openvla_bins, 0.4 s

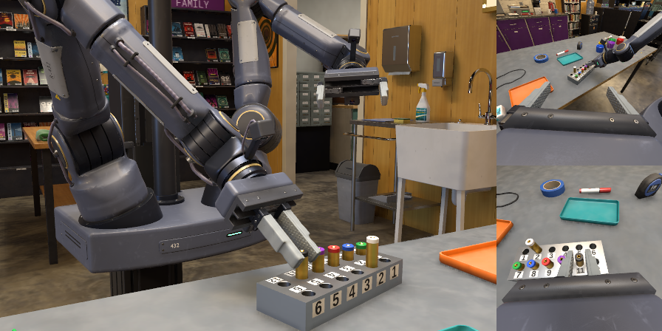R 68 112 625, 55 68 -49, -73 11 -67, 22. L 203 -128 962, -17 50 -85, -98 2 21, 110. Camera 1094, -1 -99 -15

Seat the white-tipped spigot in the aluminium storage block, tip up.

134 113 122 128 128 128 51 128 128 128 128 128 128 255
